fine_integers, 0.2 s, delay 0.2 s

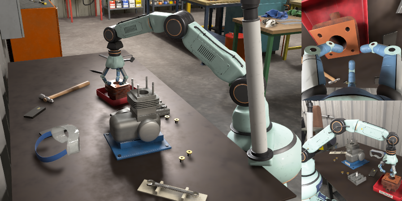R 599 -118 91, 0 0 -100, -23 97 0, 46, tips 0 -31 132, 27 16 132, -27 16 133. Base. Camera -109 1301 711, 32 -85 -41, -94 -35 0
59887,-11764,9088,-3706,31158,38,4627,0,-3109,13221,2671,1567,13212,-2704,1585,13274,0,0,0

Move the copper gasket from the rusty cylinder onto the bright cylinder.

59882,-11749,7459,-3708,31152,38,4684,0,-3111,13222,2734,1572,13238,-2730,1595,13293,-5,3,1
